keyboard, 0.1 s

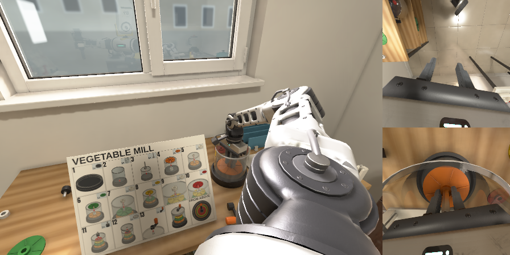R 172 518 607, 0 100 -1, -52 0 85, 25. L -392 238 -167, 0 100 0, 4 0 -100, 49. Base. Head -62 29. Camera 1377, 0 49 87, 100 0 0

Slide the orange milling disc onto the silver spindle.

R> z13
